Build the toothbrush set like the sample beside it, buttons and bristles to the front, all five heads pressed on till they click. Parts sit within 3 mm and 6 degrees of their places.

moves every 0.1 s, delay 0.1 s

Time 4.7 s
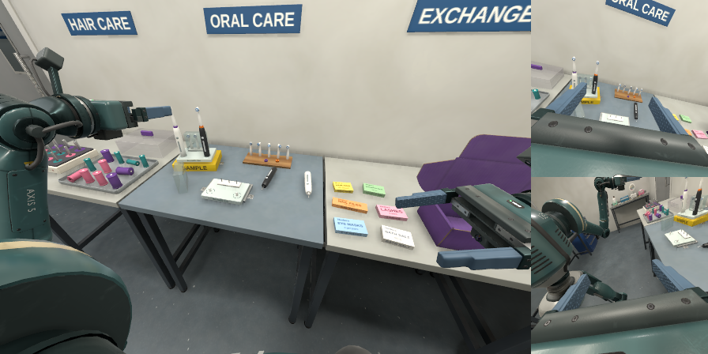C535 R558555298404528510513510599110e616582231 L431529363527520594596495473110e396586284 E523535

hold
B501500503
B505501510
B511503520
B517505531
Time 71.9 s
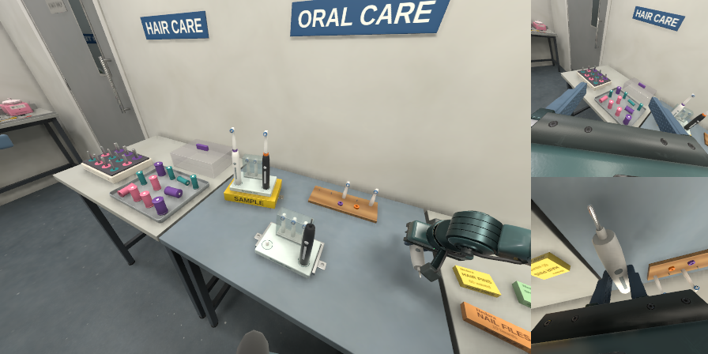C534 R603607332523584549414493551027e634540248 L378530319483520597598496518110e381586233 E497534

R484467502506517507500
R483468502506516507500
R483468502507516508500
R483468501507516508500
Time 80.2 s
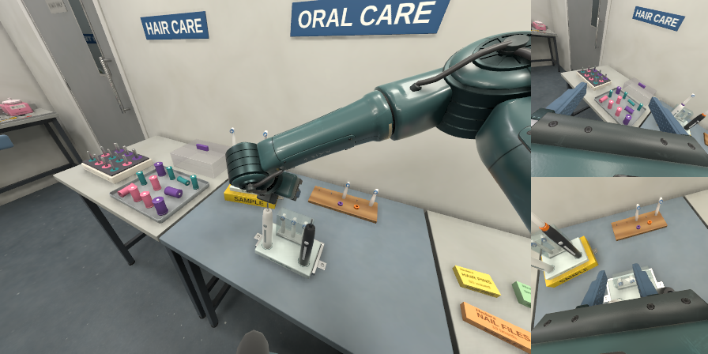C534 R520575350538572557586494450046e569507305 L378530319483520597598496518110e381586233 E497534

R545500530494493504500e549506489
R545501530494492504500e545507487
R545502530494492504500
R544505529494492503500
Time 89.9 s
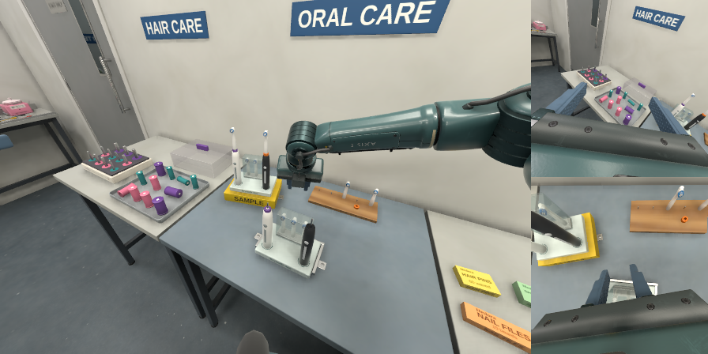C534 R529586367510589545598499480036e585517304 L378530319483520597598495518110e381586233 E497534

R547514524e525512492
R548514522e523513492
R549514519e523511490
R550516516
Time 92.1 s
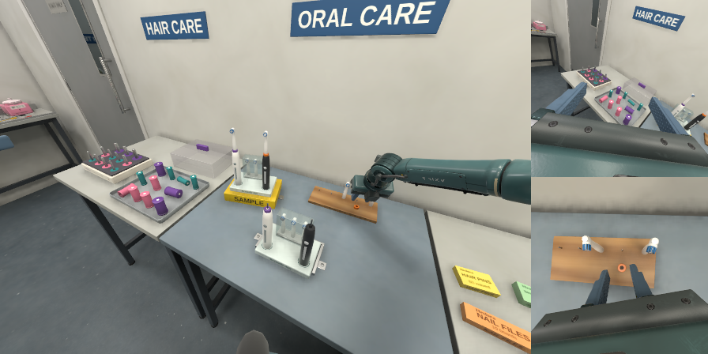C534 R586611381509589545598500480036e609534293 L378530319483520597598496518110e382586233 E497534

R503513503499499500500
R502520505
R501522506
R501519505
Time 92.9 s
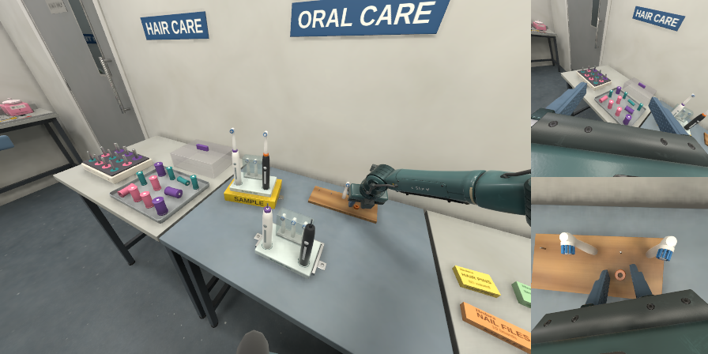C534 R587622384509589544598500480036e605540296 L378530319483520597598496518110e381586233 E497534

hold
hold
R500500500500500500497
hold
R500500500500500500497
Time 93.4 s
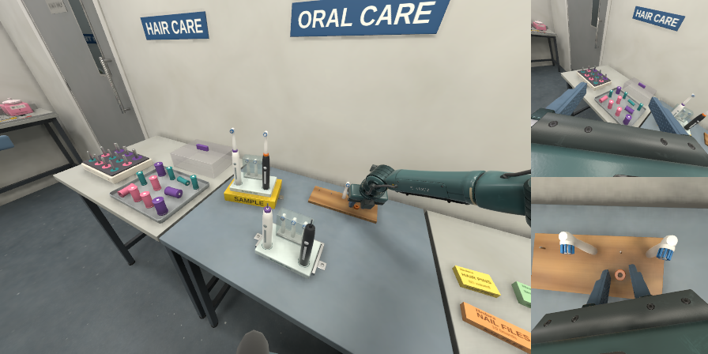C534 R587622384509589544598500480033e605540296 L378530319483520597598496518110e382586233 E497534

hold
R500500500500500500497
hold
R500500500500500500497
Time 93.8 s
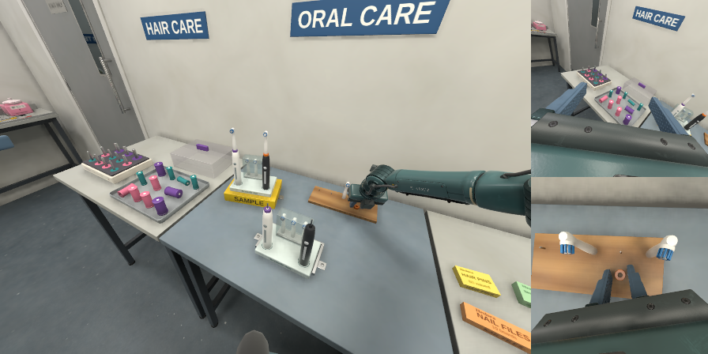C534 R587622384509589544598500480027e605540296 L378530319483520597598496518110e382586233 E497534

hold
R500500500500500500497
hold
R500500500500500500497
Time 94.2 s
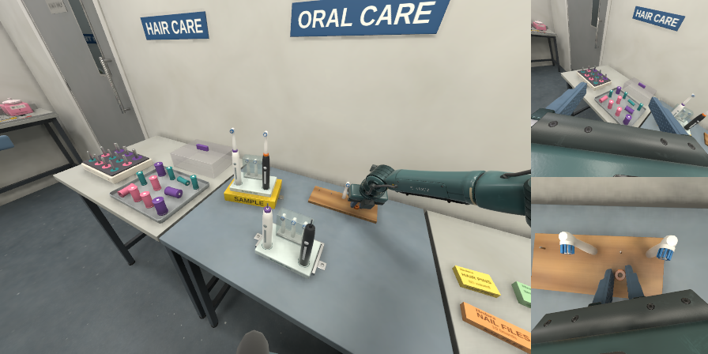C534 R587622384509589544598500480021e605540296 L378530319483520597598496518110e382586233 E497534

hold
R500500500500500500497
hold
R500498500
R499491499500500500497
R497482497
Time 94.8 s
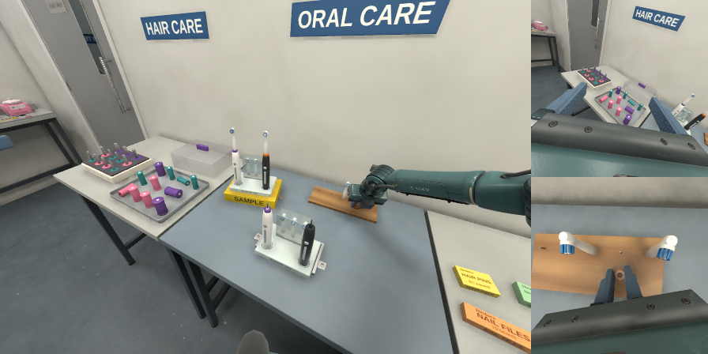C534 R587622384509589544598500480018e605539296 L378530319483520597598496518110e381586233 E497534

R486475487
R474472476
R468472469e509479490
R466472467e507478490
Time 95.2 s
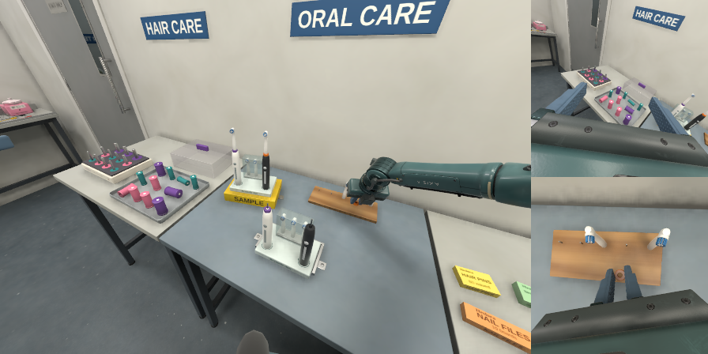C534 R580611377509589544598500481018e609532292 L378530319483520597598496518110e381586233 E497534

R465472466
R465472466
R464472466
R464472467
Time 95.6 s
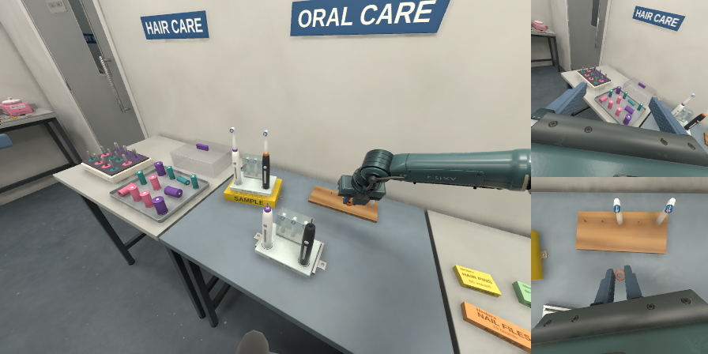C534 R565598362509589544598500481018e611524289 L378530319483520597598495518110e381586233 E497534

R464472467
R464473466e490481503
R464473466
R464472466
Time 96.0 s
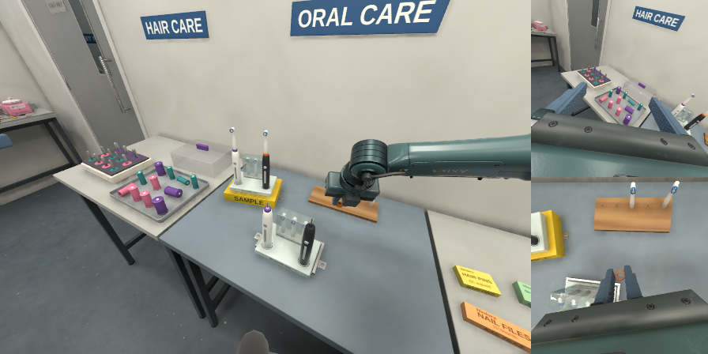C534 R549586348509589544598500481018e607517290 L378530319483520597598496518110e381586233 E497534

R465472467
R465473467
R466477469e476478508
R470484472e476480507
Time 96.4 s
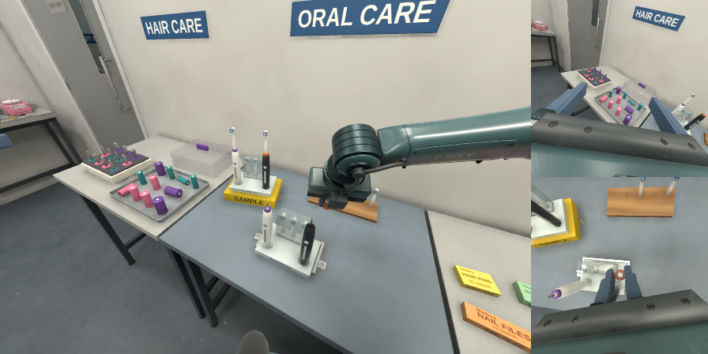C534 R534574333509589544598500481018e599508292 L378530319483520597598496518110e381586233 E497534

R481498482500500500500
R492511492
R498512498
hold
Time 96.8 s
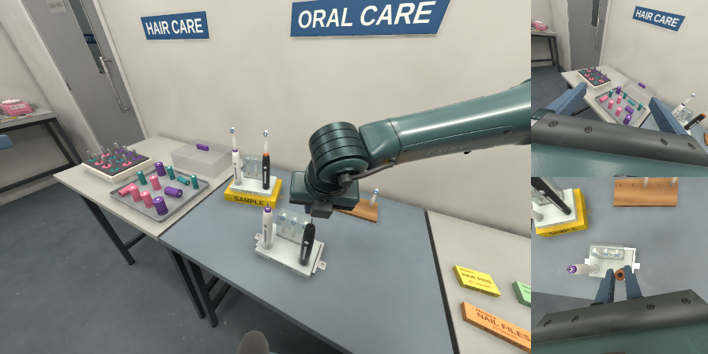C534 R527575327509589544598500480018e594507295 L378530319483520597598496518110e381586233 E497534

hold
hold
hold
hold
R500507500
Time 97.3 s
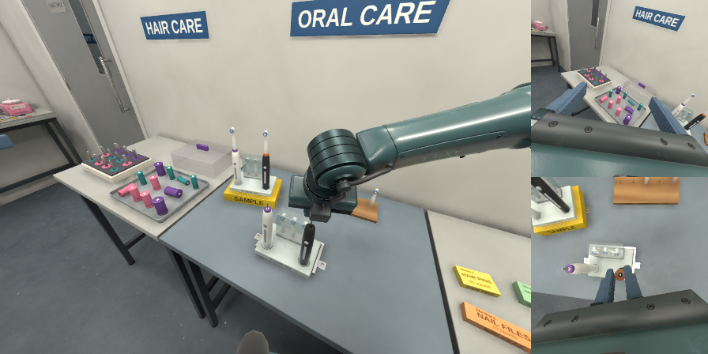C534 R527575327509589544598500481018e594507295 L378530319483520597598496518110e381586233 E497534

R499514500
R499516500
R500513500
R500511500
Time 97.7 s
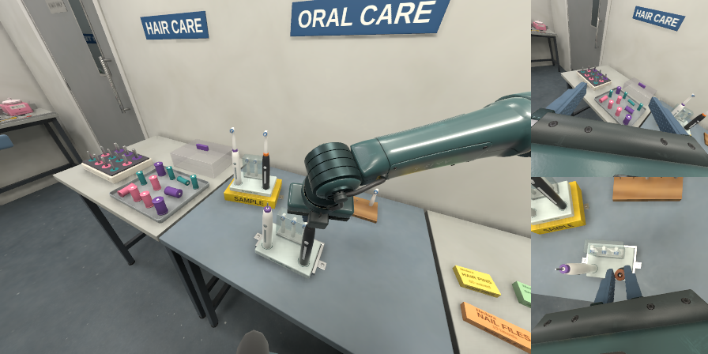C534 R527581327509589544598500481018e593510297 L378530319483520597598495518110e381586233 E497534

R500509500
hold
hold
hold
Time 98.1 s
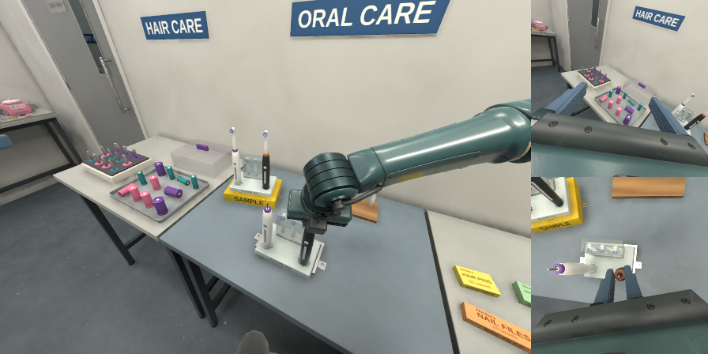C534 R527583327509589544598500481018e593511298 L378530319483520597598496518110e381586233 E497534

hold
hold
R500501500
hold
hold
R500501500500500500512
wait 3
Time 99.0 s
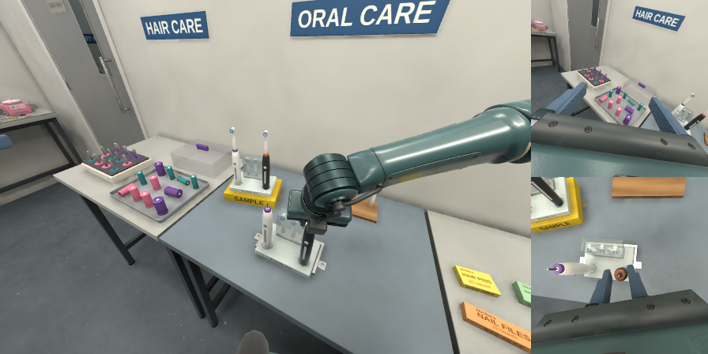C534 R527583327509589544598500481030e593511298 L378530319483520597598496518110e381586233 E497534

R500495500
R501487500
R506483508500501500500
R516486521500502500500
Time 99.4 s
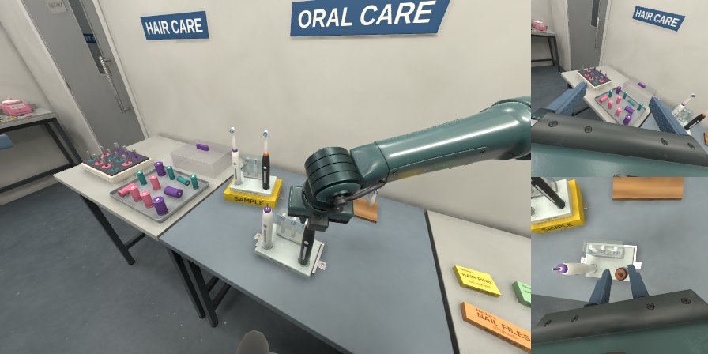C534 R528579328509589544598500480030e595509296 L378530319483520597598495518110e381586233 E497534

R525494533500503500500e516502490
R529504539500503500500
R530510542501503500500
R532513542501503499500
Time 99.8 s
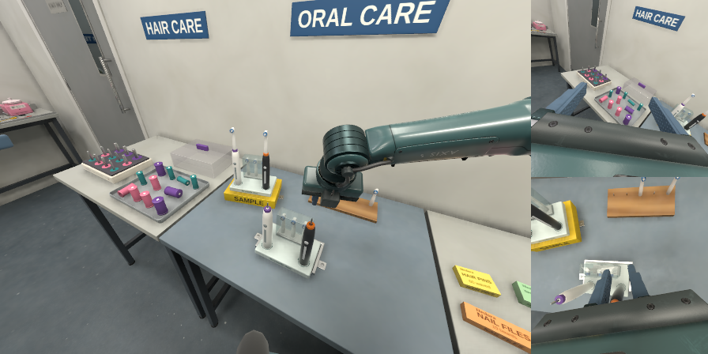C534 R539580344511589544597500476030e601513293 L378530319483520597598495518110e381586233 E497534

R533513542501503499500
R531512543501503500500
R531512543501503500500e502510502
R531512542501503500500e499509504
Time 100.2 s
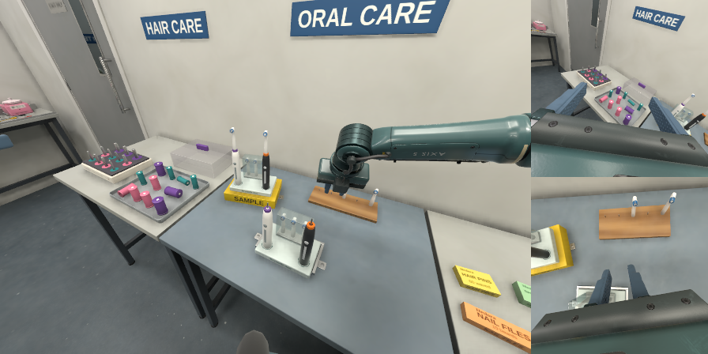C534 R553585362513589544596500472030e603518294 L378530319483520597598496518110e381586233 E497534

R531512542502503500500e496511507
R531512542502503500500e494513509
R531512542501503499500e490513511
R531512543501503500500e487514513
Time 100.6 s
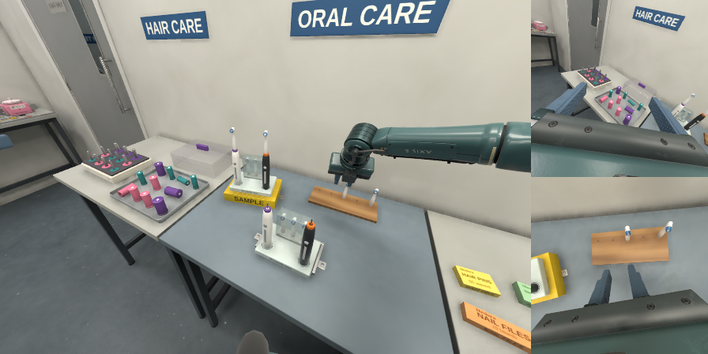C534 R567590380516588544594500467030e601523297 L378530319483520597598496518110e381586233 E497534

R529513541501503500500
R526514537501503500500
R518515528501502500500
R509517515
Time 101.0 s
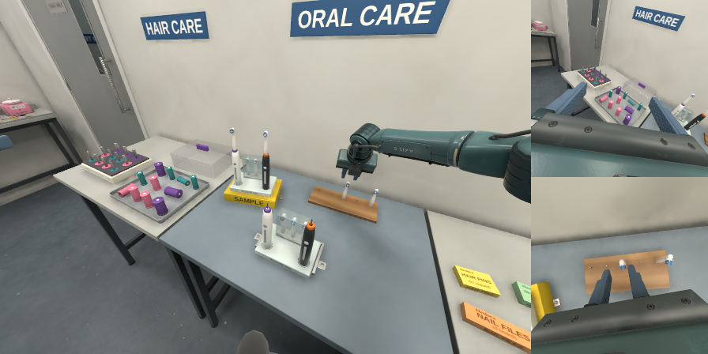C534 R578596394518588544593500463030e596529301 L378530319483520597598496518110e381586233 E497534

R502514505
hold
hold
hold
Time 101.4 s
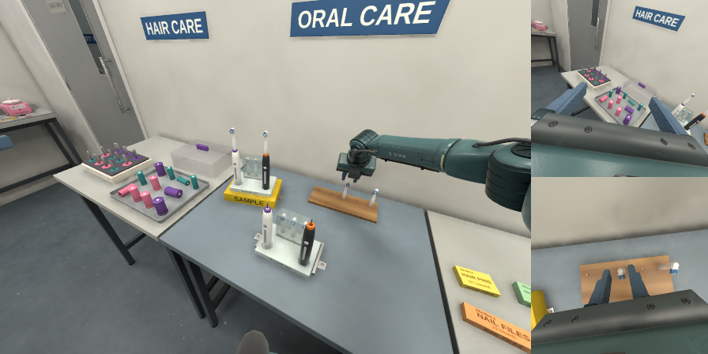C534 R579600397518588545593500463030e593533303 L378530319483520597598496518110e381586233 E497534

R499500500
hold
hold
R499500500
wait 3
R501506502500501500497
R503514504501501500497
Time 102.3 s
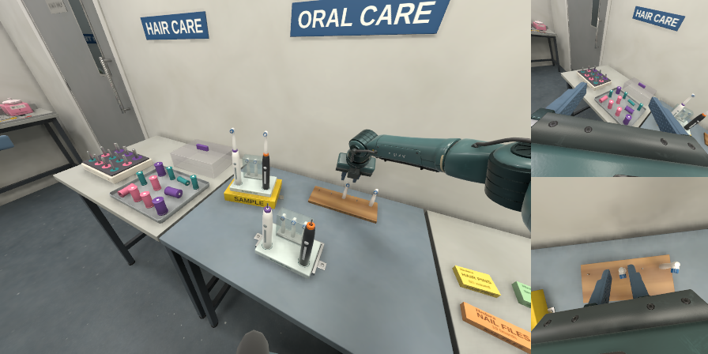C534 R579601397518588545593500463028e592534304 L378530319483520597598496518110e381586233 E497534

R504523505
R504527506
R503526506
R501521505
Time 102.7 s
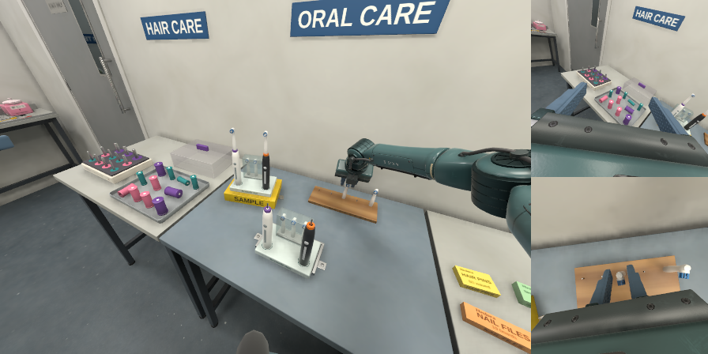C534 R580610399518587545593500462027e589540306 L378530319483520597598496518110e381586233 E497534

R501516503
R501512502
R501507501
hold
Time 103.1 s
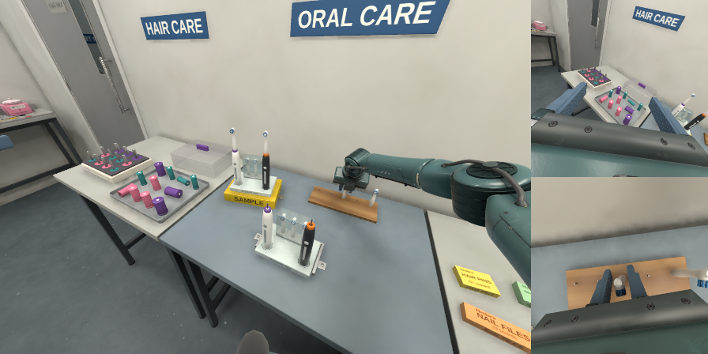C534 R581617400518587545593500462027e587544306 L378530319483520597598496518110e381586233 E497534

hold
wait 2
R501499500
R501499501
hold
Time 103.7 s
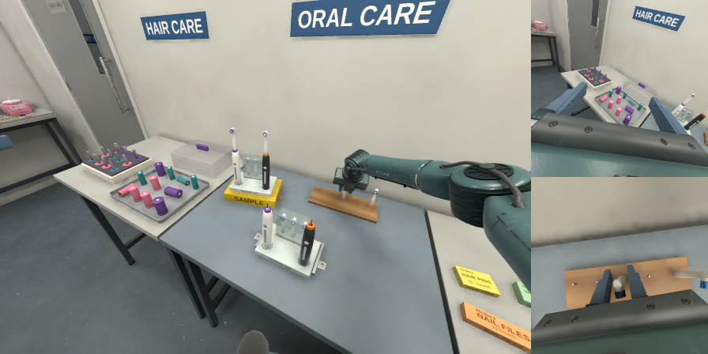C534 R581617400518587545593500462027e587544306 L378530319483520597598496518110e381586233 E497534

R500500500
hold
hold
R500500500500500500473
hold
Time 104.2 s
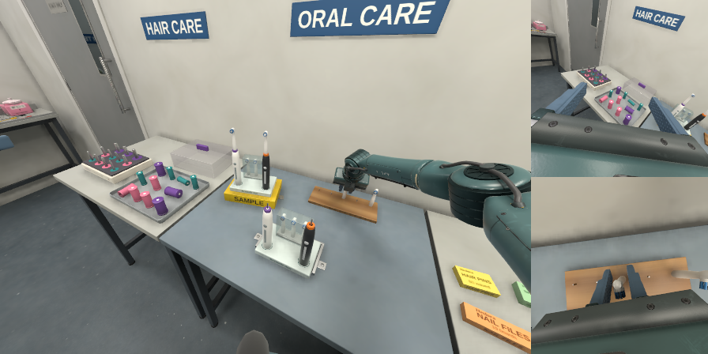C534 R581617400518587545593500462025e587544306 L378530319483520597598496518110e381586233 E497534

hold
hold
hold
hold
R500495500
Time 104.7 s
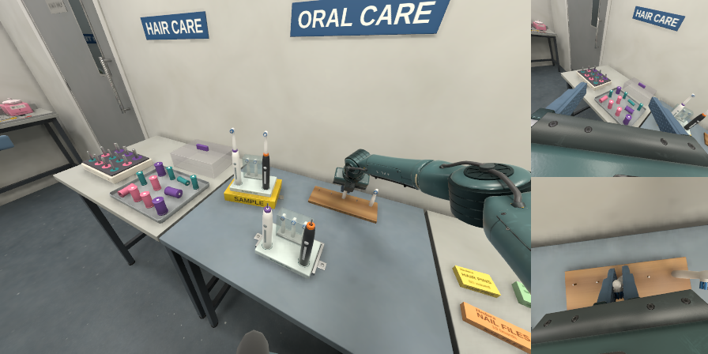C534 R581617400518587545593500462012e587544306 L378530319483520597598496518110e381586233 E497534

R500487500
R497477497
R490471492
R480469485
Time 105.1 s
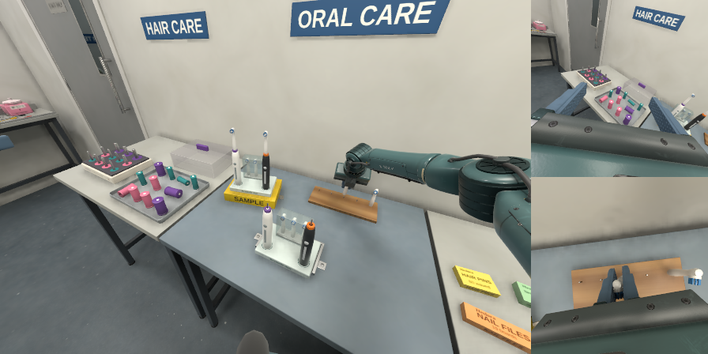C534 R579608399518587546593501462012e590538305 L378530319483520597598496518110e381586233 E497534

R470473477499501500500
R463478472499502500500e504473495
R461479471
R460479471500501500500
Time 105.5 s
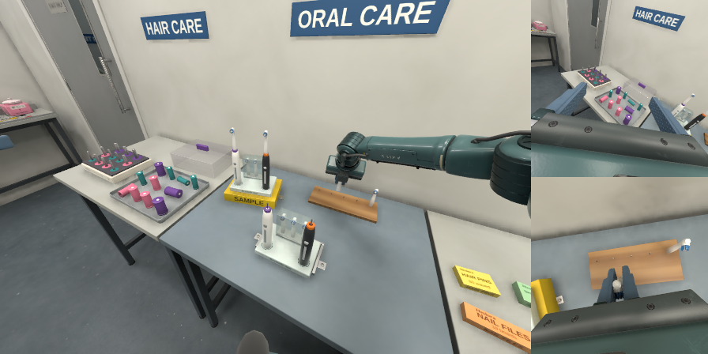C534 R565597388519587545592500461012e593527303 L378530319483520597598495518110e381586233 E497534

R460479471500501500500
R460479471
R460479471499501500500
R461479471
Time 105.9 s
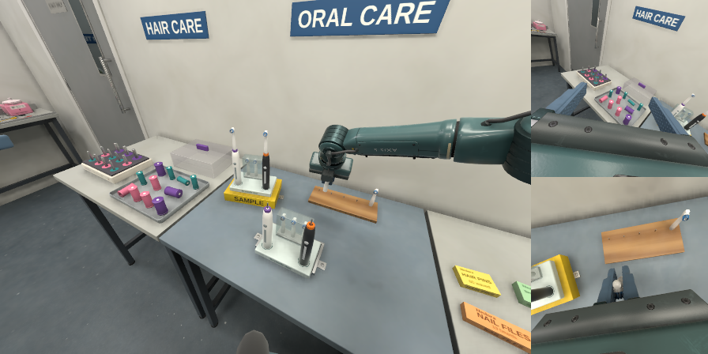C534 R548588376520587545592500460012e590520302 L378530319483520597598495518110e381586233 E497534

R461479471500501500500
R461479471500501500500e482482502
R460479471500501500500e479481502
R460478471500501500500e477483502
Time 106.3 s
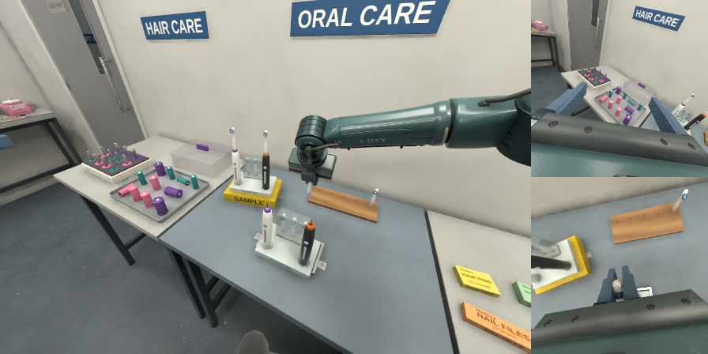C534 R531579363520587545591500459012e583513303 L378530319483520597598496518110e381586233 E497534

R461479471e476485502
R461479472499501500500e474485501
R461479472e471485500
R462482473500501500500
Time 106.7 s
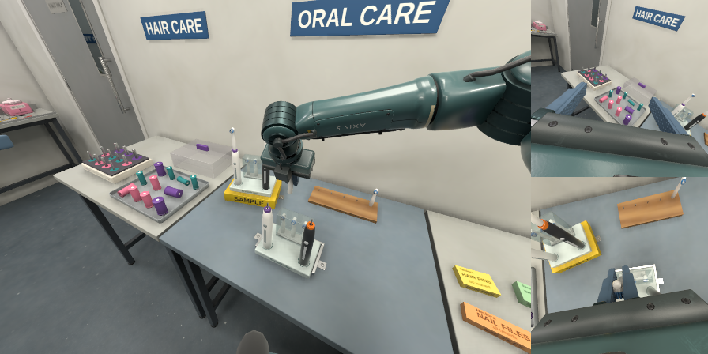C534 R514569351521587544590500457012e572506303 L378530319483520597598496518110e381586233 E497534

R465487474
R474497481500501501500
R487509490
R496513498
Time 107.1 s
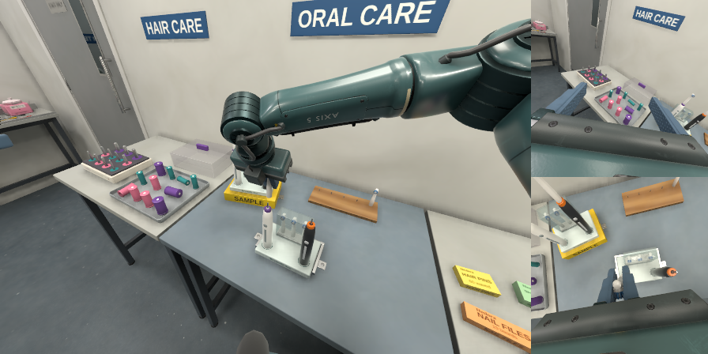C534 R503568342521587544590500456012e563504304 L378530319483520597598495518110e381586233 E497534

hold
hold
R500500500
hold
hold
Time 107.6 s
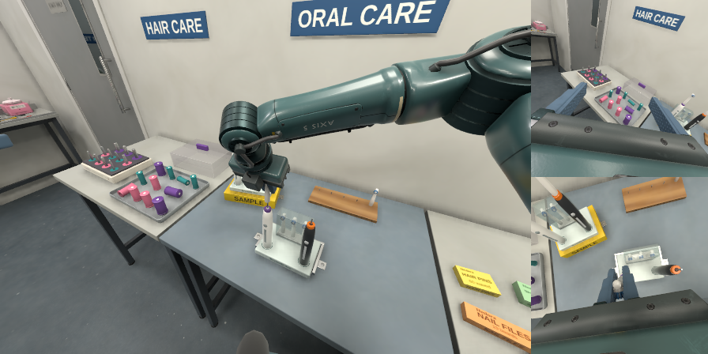C534 R503570342521587544590501456012e563505304 L378530319483520597598496518110e381586233 E497534

R501501500
R501502499
R501505499
R501506500
R500507501
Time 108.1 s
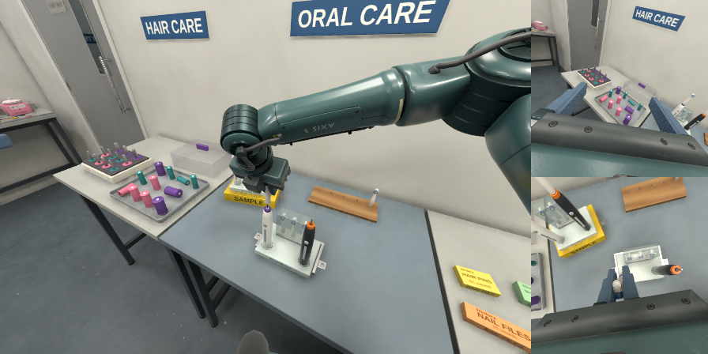C534 R503571342521587544590501456012e563505305 L378530319483520597598495518110e381586233 E497534

R500507500
hold
hold
hold
R500506500
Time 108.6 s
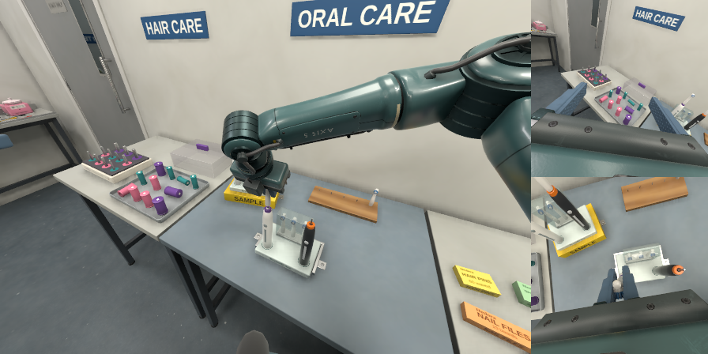C534 R503573342521587544590501456012e563506305 L378530319483520597598496518110e381586233 E497534

R500509500
R500511500
R500510499
R500513500
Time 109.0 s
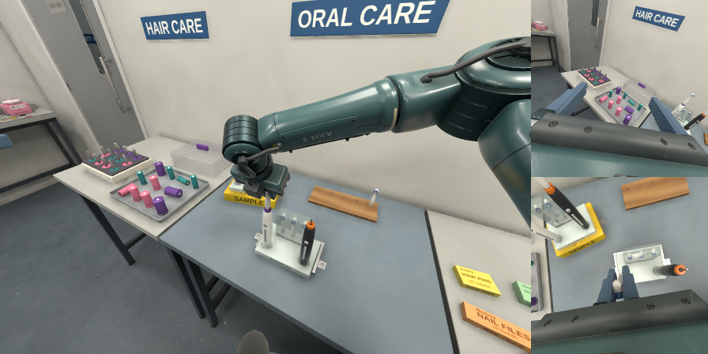C534 R503575342521587545590501456012e562507306 L378530319483520597598495518110e381586233 E497534

R500515500
hold
hold
R501508500
R501505500
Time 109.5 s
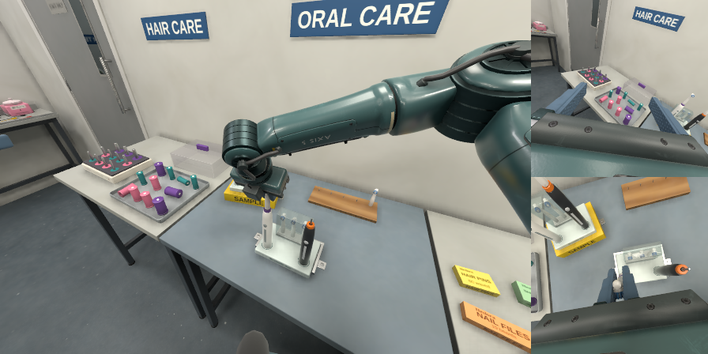C534 R503575343521587545590501456012e562508306 L378530319483520597598496518110e381586234 E497534

R501501500
R501499500
R500498500500502500500
R500498500500503500500
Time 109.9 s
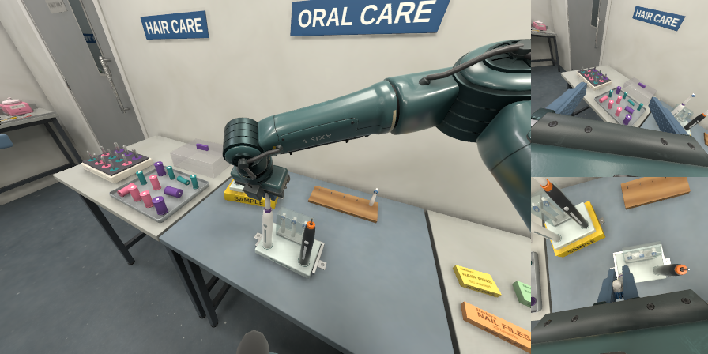C534 R503575342521587544590501456012e563507305 L378530319483520597598496518110e381586233 E497534

R500500500
R500502500500501500500
hold
hold
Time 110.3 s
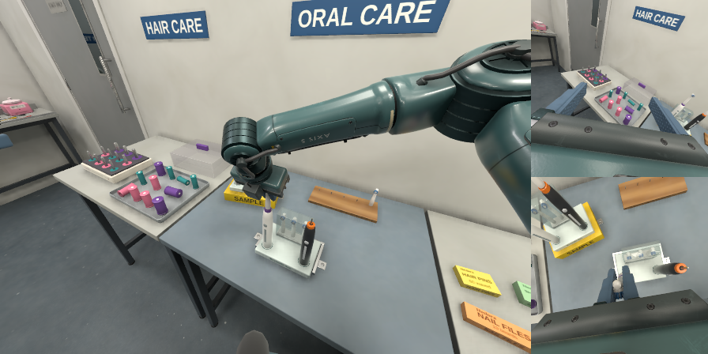C534 R503575342522587543588501453012e562507306 L378530319483520597598496518110e381586233 E497534

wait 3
R500501500
hold
hold
R500501500500500500516
hold
hold
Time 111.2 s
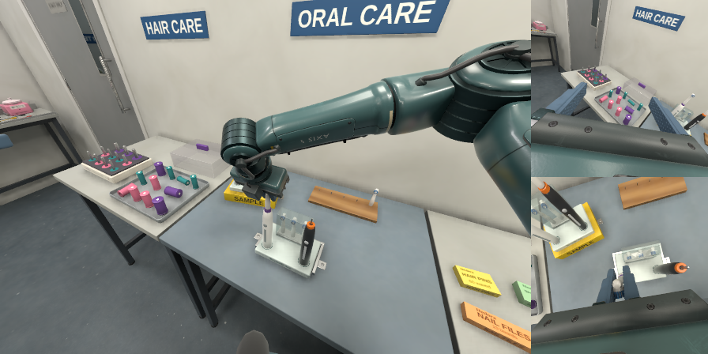C534 R503576342522587543588501453022e562508306 L378530319483520597598496518110e381586233 E497534

hold
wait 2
R500496500
R500487500
R501476500
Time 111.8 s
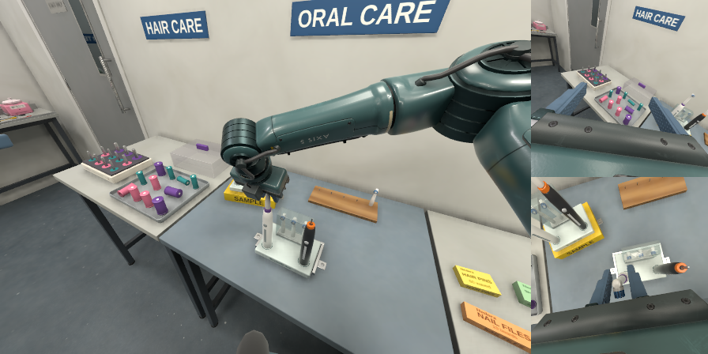C534 R503574342522587543588500453028e562507305 L378530319483520597598495518110e381586233 E497534

R504466501
R514472506500501500500
R530489513500502500500e523495494
R542506519499503500500e532502496
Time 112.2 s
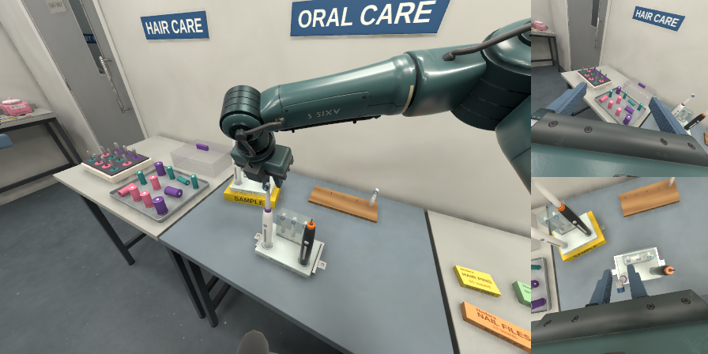C534 R505563343522587544588501453028e565503303 L378530319483520597598495518110e381586233 E497534

R547513521499503500500
R547516521499503500500
R546517520499504500500
R546517520500504500500
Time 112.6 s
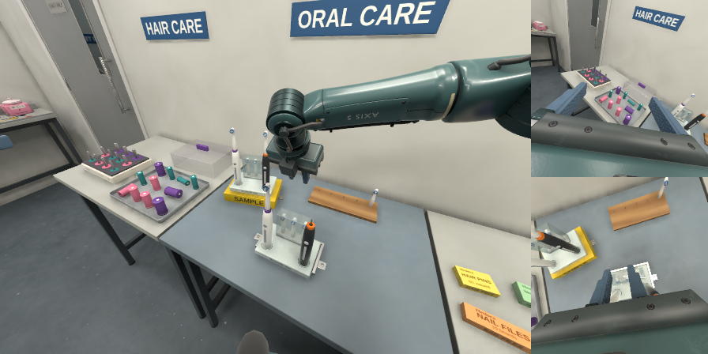C534 R527569353524588541586500449028e583507301 L378530319483520597598496518110e381586233 E497534

R547516520500503500500
R546516520500503500500
R546516520500503500500
R546516521500503500500e520511492
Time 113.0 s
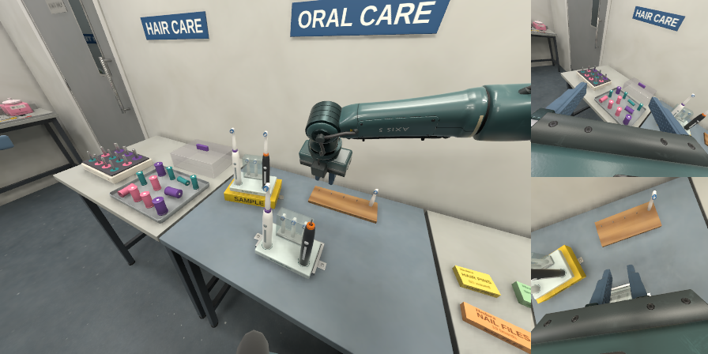C534 R547576361526588539583500444028e594514298 L378530319483520597598496518110e381586233 E497534

R546516521500504501500e518510492
R546516520499504501500
R546516520499503500500
R546516520500503500500
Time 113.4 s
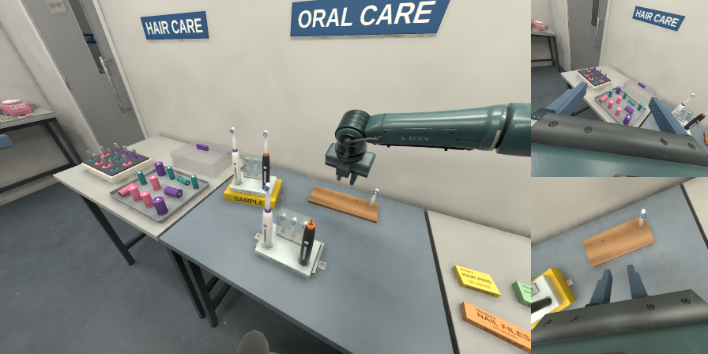C534 R567583370527589537580500440028e601519295 L378530319483520597598495518110e381586233 E497534

R546516520500503500500
R546516521500503500500
R546516521500503500500
R544517519500503500500
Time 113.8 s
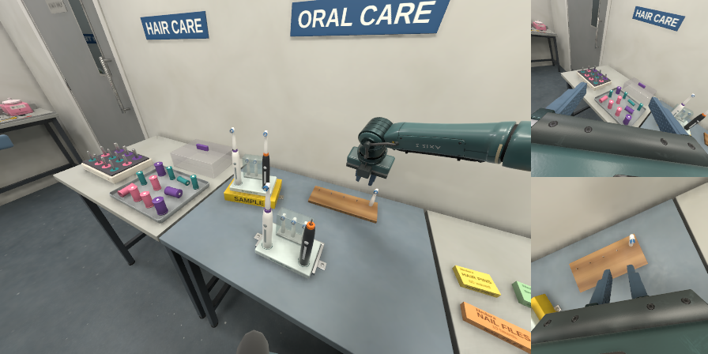C534 R587590379529589535577500436028e604525295 L378530319483520597598496518110e381586233 E497534

R539518517500503500500e497511504
R528518513
R514517507
R504514502500501500500
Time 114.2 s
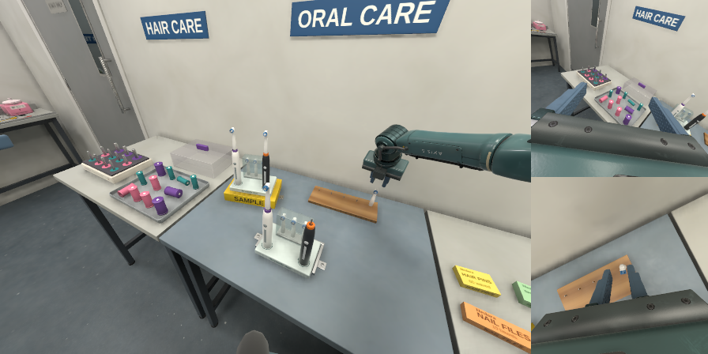C534 R602598386530589534575500434028e603530297 L378530319483520597598495518110e381586233 E497534

hold
R500501500
hold
hold
